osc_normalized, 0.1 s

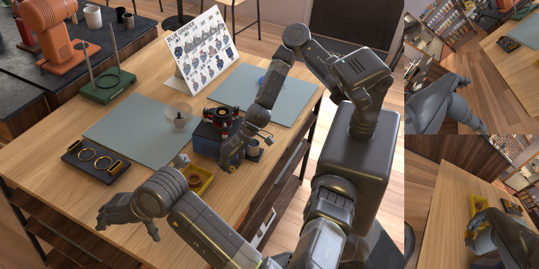R 378 -54 74, 0 -1 -100, 59 80 -1, 16, tips 16 33 123, 23 63 125, 7 65 125, -10 40 59, -21 40 53. L 398 486 409, 0 0 -100, -100 0 0, 96, tips 15 12 123, 21 -106 124, 4 -106 125, -13 -107 122, -28 -104 102. Base. Camera 27 858 1142, 34 -65 -68, -90 -44 -2

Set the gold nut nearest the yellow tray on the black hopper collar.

[0.006, -0.005, 0.017, 0.000, 0.002, 0.055, 0.96, 0.000, 0.000, 0.000, 0.000, 0.000, 0.000, 0.000, 0.000, 0.000, 0.000, 0.000, 0.000, 0.000, 0.000, 0.000, -0.002, 0.004, -0.001, 0.000, 0.000, 0.000, -1.00, 0.000, 0.000, 0.000, 0.000, 0.000, 0.000, 0.000, 0.000, 0.000, 0.000, 0.000, 0.000, 0.000, 0.000, 0.000, 0.000, 0.000, 0.000]
